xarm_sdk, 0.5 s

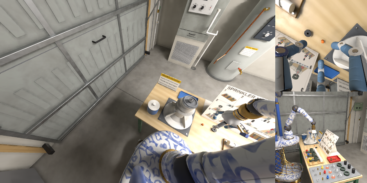R 433 -164 865, -1 1 -100, -8 100 1, 64, tips 0 -47 146, 32 18 147, -32 18 147. Base. Camera 0 190 1483, 48 31 -82, 54 -84 0
arm.set_servo_cartesian([432.7, -164.1, 864.6, 179.6, -0.3, -175.3])
arm.set_gripper_position(382)
arm.move_thumb(0.0, -46.8, 146.5)
arm.move_index(31.7, 18.2, 146.7)
arm.move_middle(-31.7, 18.1, 146.7)
base.move(0.0, 0.0, 0.0)

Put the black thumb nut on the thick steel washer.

arm.set_servo_cartesian([452.2, -218.3, 769.3, 179.8, 0.2, -168.8])
arm.set_gripper_position(252)
arm.move_thumb(0.0, -34.4, 146.5)
arm.move_index(23.9, 13.9, 146.2)
arm.move_middle(-23.9, 13.7, 146.2)
base.move(0.0, -0.1, 0.0)
